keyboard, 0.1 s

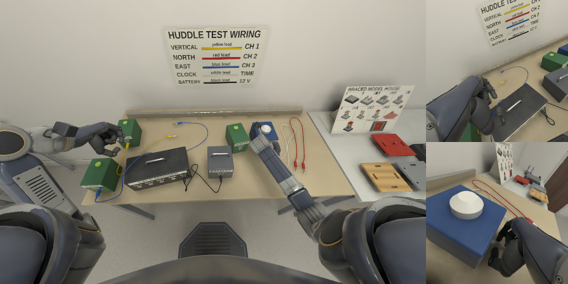R 291 665 421, -5 95 30, 99 0 17, 8, tips 19 30 107, 18 62 108, 6 45 62, -11 43 56, -22 42 51. L -303 393 262, 35 94 1, 2 0 -100, 9, tips 18 -30 106, 18 -64 108, 6 -43 74, -10 -40 66, -22 -39 60. Base. Camera 700, 0 81 58, 100 0 0

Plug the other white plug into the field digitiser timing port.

R> r7 s1 x1 middle 0 -1 3 ring 0 0 2 little 0 -1 3
